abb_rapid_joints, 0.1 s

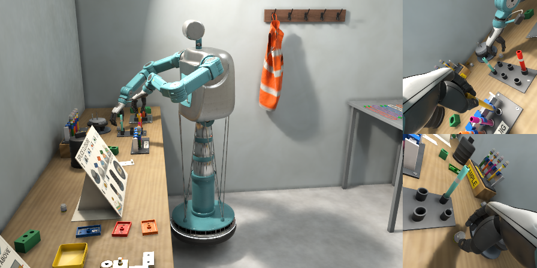R joints 64 53 -92 87 63 -29 15, 511 -269 913, 0 0 -100, 86 50 0, 33, tips 15 23 124, 21 71 125, 4 71 125. L joints 71 28 -81 117 41 -76 58, 426 17 1058, 0 1 -100, -87 50 1, 7, tips 15 -37 124, 21 -58 125, 4 -58 125. Torso joints 432. Base. Camera 937 2237 1639, -36 -88 -31, -92 38 0
T_ROB_R: MoveAbsJ [64.2,53.3,-91.8,87.2,62.6,-28.5,15.3], vmax, fine, tool0;
T_ROB_R: g_MoveTo 33.2;
T_ROB_R: Set_thumb [15.2,22.6,124.0];
T_ROB_R: Set_index [21.2,70.9,125.5];
T_ROB_R: Set_middle [3.7,70.8,125.4];
T_ROB_L: MoveAbsJ [70.6,27.9,-81.4,116.5,40.8,-76.4,58.0], vmax, fine, tool0;
T_ROB_L: g_MoveTo 6.6;
T_ROB_L: Set_thumb [15.3,-36.7,124.4];
T_ROB_L: Set_index [20.8,-58.3,125.1];
T_ROB_L: Set_middle [4.0,-58.4,125.2];
Set_torso [431.7];
Set_base [0.0,0.0,0.0];

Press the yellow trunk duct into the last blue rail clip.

T_ROB_R: g_MoveTo 33.4;
T_ROB_R: Set_thumb [14.5,21.9,124.3];
T_ROB_R: Set_index [21.4,71.8,126.0];
T_ROB_R: Set_middle [3.7,70.7,125.4];
T_ROB_L: MoveAbsJ [69.5,28.0,-81.9,116.2,39.5,-75.7,58.0], vmax, fine, tool0;
T_ROB_L: g_MoveTo 0.0;
T_ROB_L: Set_thumb [16.0,-42.4,122.7];
T_ROB_L: Set_index [20.5,-54.9,124.0];
T_ROB_L: Set_middle [4.5,-56.7,124.0];
